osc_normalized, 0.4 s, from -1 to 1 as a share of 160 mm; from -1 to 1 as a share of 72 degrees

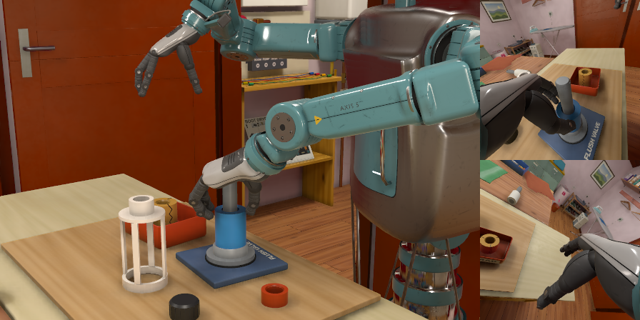R 526 -182 260, 0 0 -100, 100 0 0, 96, tips 15 -12 123, 21 106 124, 4 106 125. L 477 187 116, -14 -47 -87, -96 29 0, 51, tips 16 -14 125, 22 -80 125, 4 -79 125. Base. Camera 670 1128 447, -21 -94 -25, -98 22 -1

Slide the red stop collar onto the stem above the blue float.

[0.000, 0.000, 0.000, 0.000, 0.000, 0.000, -1.00, 0.000, 0.000, 0.000, 0.000, 0.000, 0.000, 0.000, 0.000, 0.000, -0.037, 0.286, 0.195, 0.084, -0.027, 0.008, -0.10, -0.006, -0.023, 0.001, -0.006, 0.012, 0.000, 0.000, 0.009, 0.000, 0.000, 0.000, 0.000]
